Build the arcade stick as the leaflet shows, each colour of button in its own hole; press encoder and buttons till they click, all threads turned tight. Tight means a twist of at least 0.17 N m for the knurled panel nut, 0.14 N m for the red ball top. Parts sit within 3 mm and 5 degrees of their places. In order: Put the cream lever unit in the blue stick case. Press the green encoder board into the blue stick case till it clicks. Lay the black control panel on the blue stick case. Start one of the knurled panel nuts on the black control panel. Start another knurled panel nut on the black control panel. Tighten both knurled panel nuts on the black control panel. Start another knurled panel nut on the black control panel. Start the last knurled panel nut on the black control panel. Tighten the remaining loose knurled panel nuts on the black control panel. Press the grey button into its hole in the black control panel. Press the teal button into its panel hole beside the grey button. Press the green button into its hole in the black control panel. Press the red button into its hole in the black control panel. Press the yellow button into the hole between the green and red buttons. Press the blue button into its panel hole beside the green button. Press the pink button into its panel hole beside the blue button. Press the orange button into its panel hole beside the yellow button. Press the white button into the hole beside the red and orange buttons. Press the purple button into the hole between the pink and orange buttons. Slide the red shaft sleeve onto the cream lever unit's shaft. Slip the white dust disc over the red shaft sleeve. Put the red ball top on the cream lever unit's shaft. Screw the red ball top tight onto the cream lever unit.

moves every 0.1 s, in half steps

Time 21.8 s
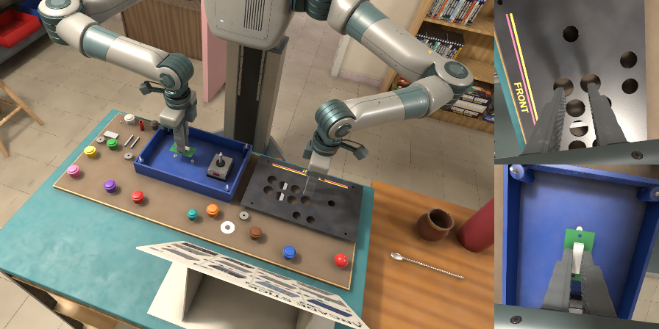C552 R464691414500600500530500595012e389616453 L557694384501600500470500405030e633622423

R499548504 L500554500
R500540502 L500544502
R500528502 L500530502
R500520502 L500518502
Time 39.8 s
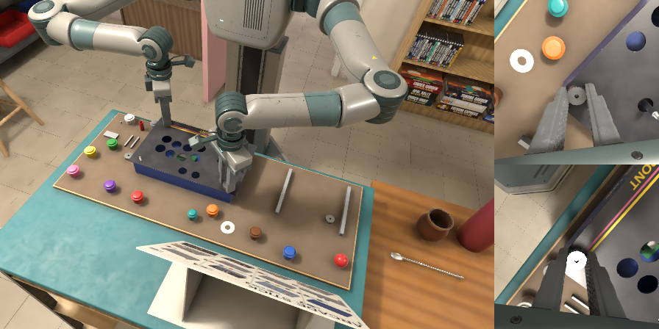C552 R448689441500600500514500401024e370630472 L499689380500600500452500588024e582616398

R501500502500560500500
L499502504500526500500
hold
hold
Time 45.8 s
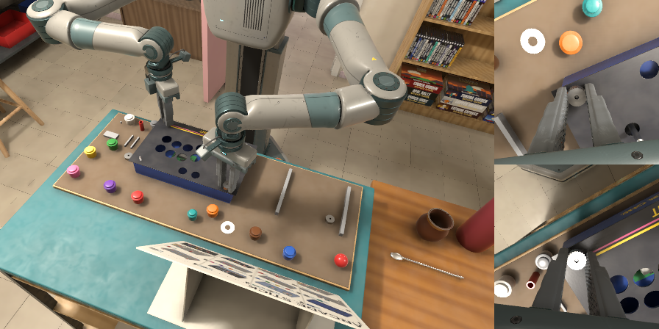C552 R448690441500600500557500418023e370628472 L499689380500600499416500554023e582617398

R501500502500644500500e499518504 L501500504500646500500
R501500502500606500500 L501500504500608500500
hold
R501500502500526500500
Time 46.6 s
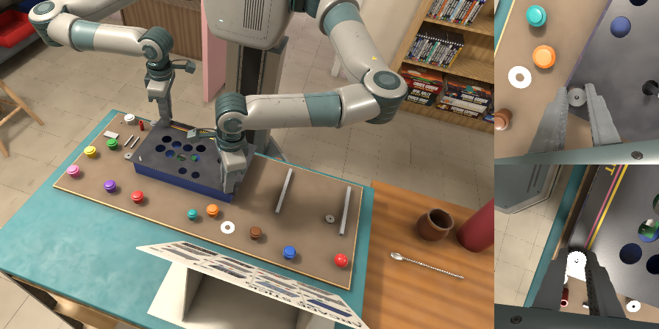C552 R448690441500600500493500400023e370630472 L499689380499600500469500595023e582616398

R501500502500406500510 L501500504500408500510
R501500502500368500507 L501500504502368500508
R500498502500354500500 L500498502500354500500
R500498502500350500500e496478499 L500498500500348500500e495502497
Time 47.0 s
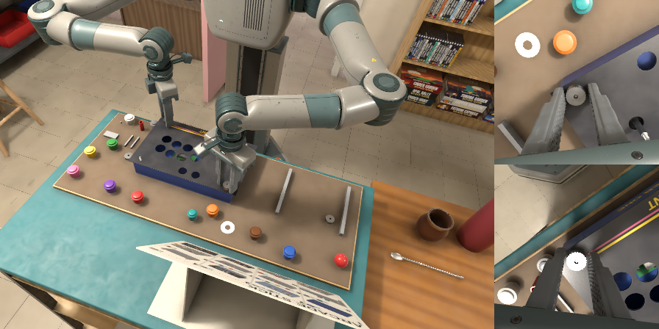C552 R448690441500600501549501413031e370629472 L499690380499600500422500563031e582618399

R500498502500348500500 L500498500500348500500
R500496500500346498500 L500496500500348500500
R500498502500346500500 L501498502500348500500
R500498500500348498500e496478499 L501498502500348500500
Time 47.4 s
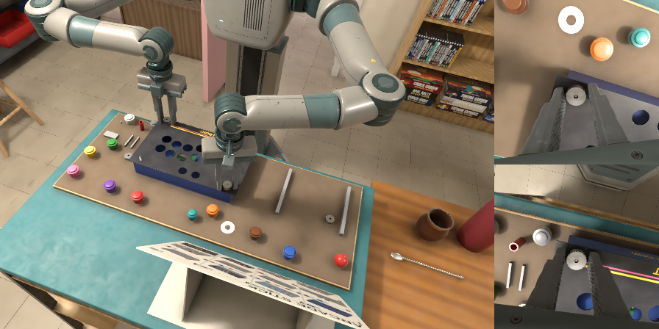C552 R448690441500600500599500488031e370626471 L499690380500600500403500474031e582618399

R501498502500348500500 L501498502500346500500
R501498502500348500500 L500498502500346500500
R501498502500348500500 L500498502500348500500
R501498502500346498500 L501498502500348500500
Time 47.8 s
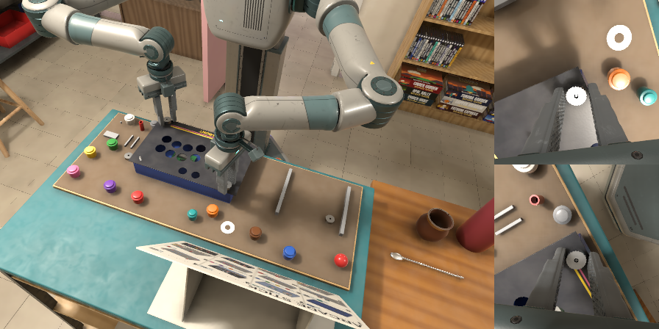C552 R448690441499600500582500557031e370622471 L499690380500600500446500416031e582620399

R500498502500346500500e498484500 L501498502500348500500
R500498502500348500500 L501498502498348500500
R500498502500348500500 L500498502498348500500
R501500502500348500500e496480499 L499498504498348500500
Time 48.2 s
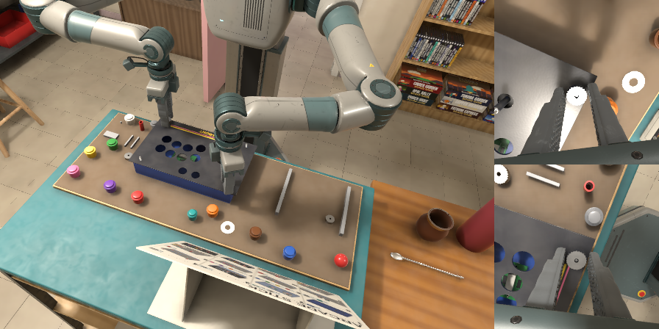C552 R448690441500600500512500599031e369620471 L499690380501600500525500403031e581622399

R500498502500348500500 L501498502500346500500
R500498502500348500500 L501498502500346500500e496512501
R502498500500346500500 L501496502500346500500
R501498502500346500500 L500498502500348500500
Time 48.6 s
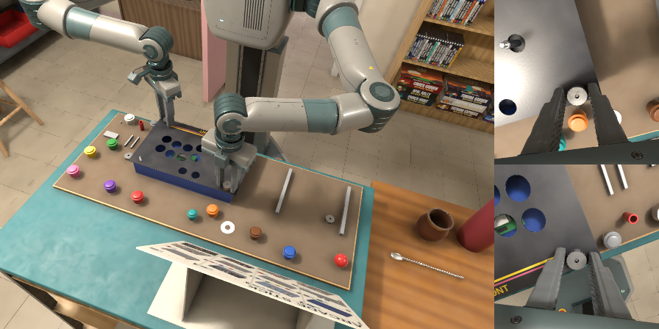C552 R448690441500600500427500568031e369617471 L499689380500600501593500464031e582624399

R501500502500346500500 L500498502500348500500
R500498502500348500500 L500498502500348500500
R500498502500348500500e500482498 L500498502498348500500
R500498502500348500500 L501498502500348498500
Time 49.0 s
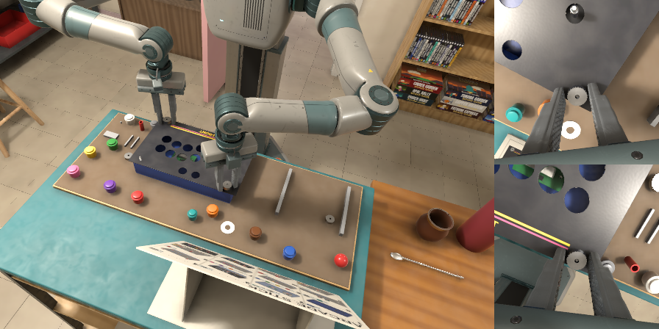C552 R448690441500600500400500502031e369615471 L499689380500600501593500536031e582627400

R501498502500348502500 L501498502500348500500e496512501
R501498502500348502500 L501498502500346500500
R502498500500362500494 L501498502500362500493
R500498502500440500500 L501498502500440500500
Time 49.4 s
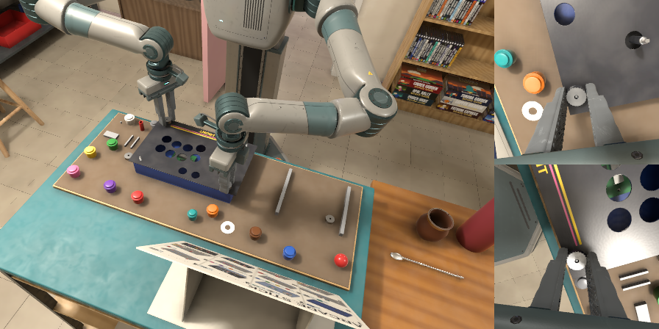C552 R448690441500600500436500423025e369612470 L499689380499600500530500595024e582629400

R500500502500530500491 L500498502500530500490
R500500502500602500500e502510500 L500498502500602500500
R500500502500636500500 L500498502500636500500
R501500502500648500500 L501498502500648500500
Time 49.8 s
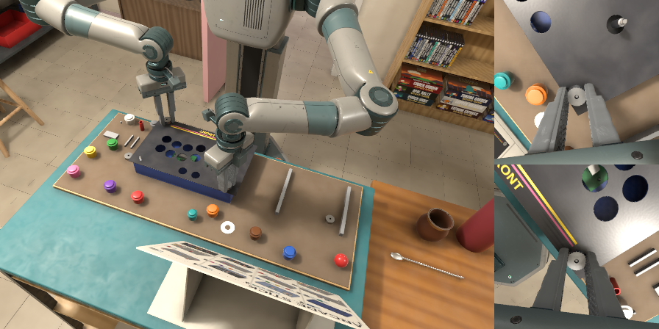C552 R448690441500600500408500461022e369613470 L499689380499600501571500570023e582628400

R501500502500652500492 L500498502500652500492
R501500502500652500500e500514500 L500498502500652500500
R501500502500652500500 L500498502500652500500
R501500502500652500500 L500498502500652500500
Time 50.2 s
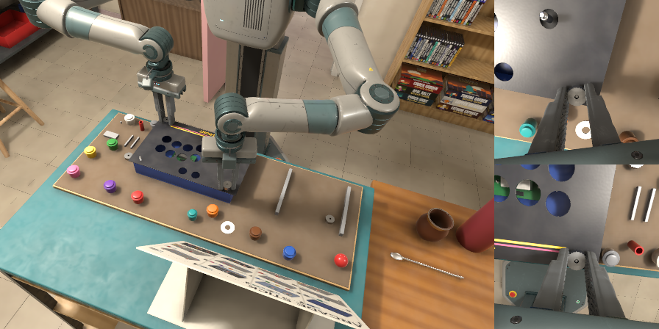C552 R448690441500600500409500542022e369616470 L499689380500600501600500495023e582626399

R501500502500652500500 L500498502500654500500
R501500502500654500500e502518500 L500498502500654500500
R501500502500654500500 L500498502500654500500
R501500502500654500500 L498498501500654502500
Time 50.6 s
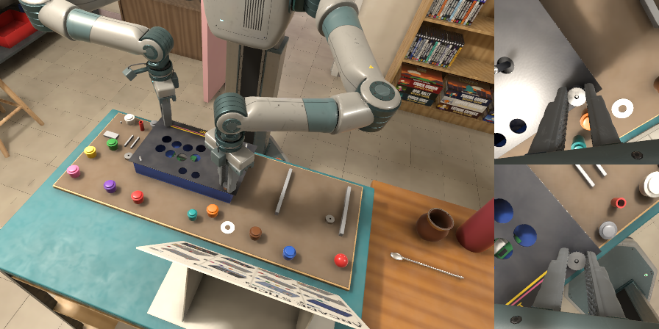C552 R448690441500600500461500592022e369618471 L499689380501600500571500429023e581624399

R501500502500652500500e500518502 L498498501500652502500
R501500502500652500500 L498498501500652502500
R501500502498652500500 L498498501500652500500e497484497
R502500500498652500500 L498500501500654500500
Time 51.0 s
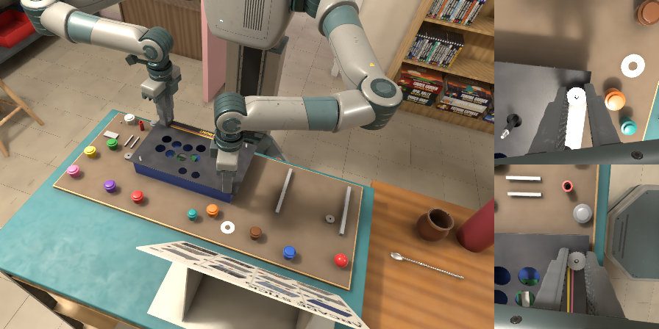C552 R448690441500600500551500586022e369621471 L499689380501600500484500401023e582622399

R502500500498652500500e501518502 L498500501500654500500
R502500500498654500500 L497500503502654500500
R502500500500654500500 L497500503502652500500
R502500500500654500500e501520502 L497500503502652500500
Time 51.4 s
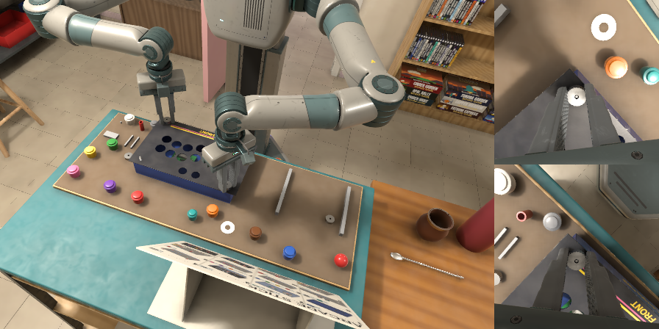C552 R448690441500600500596500530022e369624472 L499690380500600499422500437023e582619399

R502500500500652500500 L497500503502652500500
R502500500500652500500 L499500504502654500500
R502500500500652500500e501520502 L499500504502654500500
R500500500500654500500 L499500504500654500500
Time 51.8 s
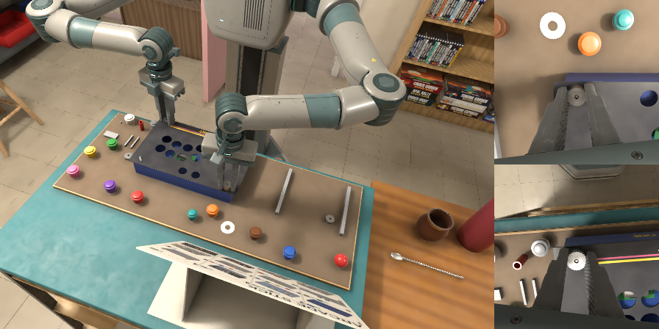C552 R448690441500600500580500440022e370627472 L499690380499600499403500526023e582618399

R500500500500654500500 L499500504500652500500
R500500502500654500500e506518501 L499500504500652500500
R500500502500644502500 L499500504500646500500
R500500502500606500500 L499500504500606500500
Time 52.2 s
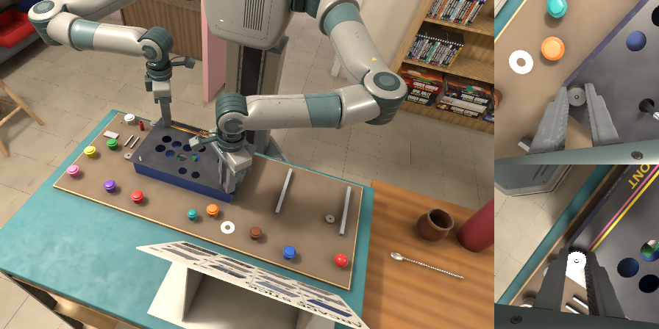C552 R448690441500600500511500401022e370630473 L499690380499600500453500588023e582617399

L499500504500562500500
R500500502500526500500
hold
hold
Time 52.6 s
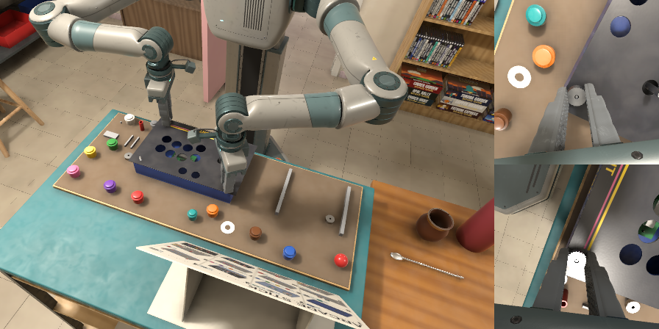C552 R448690441500600500494500400022e370631473 L499690380499600500469500595023e582617398

hold
R500500502500454500510 L501500502500454500510
R500500502500406500509 L501500502500406500509
R500500502500368502500e499480494 L501500502500368500500e494504501
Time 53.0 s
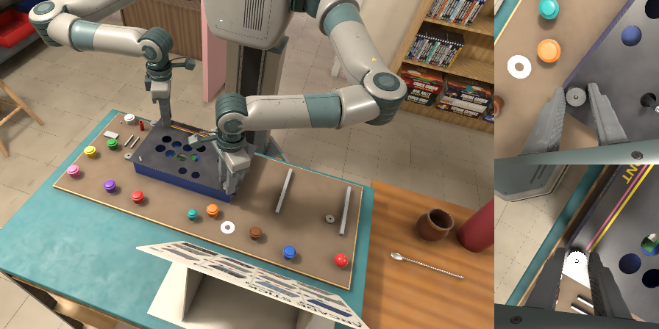C552 R448690441500600500512500401031e370631473 L499690380499600500452500588032e582617399

R501498502500354502500 L500496502500354500500
R501498502500350500500 L500496502500350500500
R501498502500348500500 L500496502500348500500
R500498502500348500500 L501498502500346500500
